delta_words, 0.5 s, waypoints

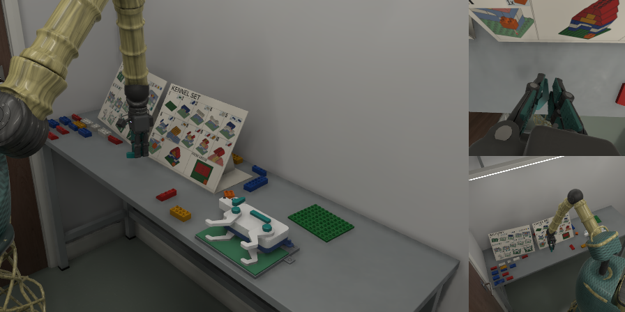R -319 702 1500, -1 100 0, 48 0 -88, 18. Base. Camera 781, 1 43 90, 100 -3 0

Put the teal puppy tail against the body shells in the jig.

R right 11 up 1 near 8 tipright 1 close 7 B500500500
